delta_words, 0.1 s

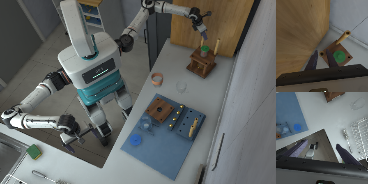R -391 1103 404, 0 100 0, -84 0 -55, 128. L 371 1183 1209, 39 91 13, 31 0 -95, 36. Base. Camera 2198, -8 84 54, 100 10 0

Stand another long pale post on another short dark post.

R right 0 L up 1 B500500500
